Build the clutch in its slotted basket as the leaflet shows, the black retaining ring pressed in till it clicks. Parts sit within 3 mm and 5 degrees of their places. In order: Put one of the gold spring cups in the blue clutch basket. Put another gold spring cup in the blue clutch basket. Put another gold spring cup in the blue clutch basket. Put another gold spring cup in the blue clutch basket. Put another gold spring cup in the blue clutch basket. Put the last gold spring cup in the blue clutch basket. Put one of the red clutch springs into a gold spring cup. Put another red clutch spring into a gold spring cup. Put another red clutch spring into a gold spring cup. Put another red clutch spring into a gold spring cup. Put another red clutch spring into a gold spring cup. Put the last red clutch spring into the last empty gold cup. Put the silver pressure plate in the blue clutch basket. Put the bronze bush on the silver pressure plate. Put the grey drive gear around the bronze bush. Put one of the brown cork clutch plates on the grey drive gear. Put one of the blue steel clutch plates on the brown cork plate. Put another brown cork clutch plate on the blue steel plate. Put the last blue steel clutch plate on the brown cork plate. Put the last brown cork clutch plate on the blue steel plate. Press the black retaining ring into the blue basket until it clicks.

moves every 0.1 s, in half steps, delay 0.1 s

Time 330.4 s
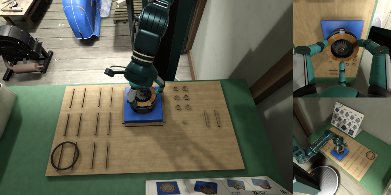C562 R491624323500600500548500588087t500450652i546526652m454526653e511581401

R500510500
R500508500
R500508500
R500510500
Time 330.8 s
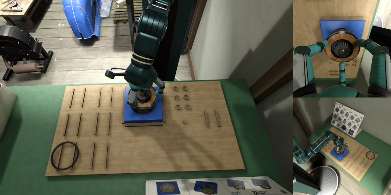C562 R491626322500600500548500588087t500450652i546526652m454526653e511581402

R500510500
R500510500
R500508500
R500506500
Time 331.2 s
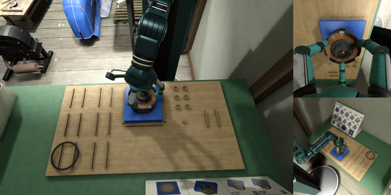C562 R491628322500600500548500588087t500450652i546526652m454526653e511581402

hold
hold
R500500500
hold
hold
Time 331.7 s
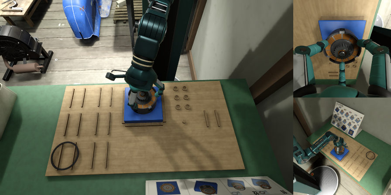C562 R491628322500600500548500588087t500450652i546526652m454526653e511581402

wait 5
Ri480488496
R500502500t500507499i485492498m515491498
R500504500t500499500i496498500m504498500
Rt500493500i503502500m497502500
Rt500492500i504503500m496503500
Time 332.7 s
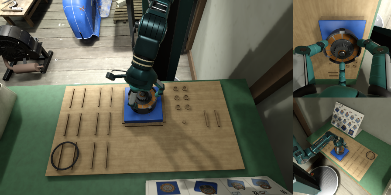C562 R491628322500600500548500588087t500450652i546526652m454526653e511581402

Rt500492500i505503500m495503500
Rt500495500i505503500m495503500
Rt500499500i505503500m496502500
R496498501t500501500i505503500m499500500
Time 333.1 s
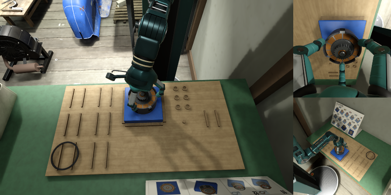C562 R491628322500600500548500588098t500441652i548528652m450529653e511581402

R488476492m501499500
R475452481i500500501
R449446464500502500500i498499500
R428458448500506500500
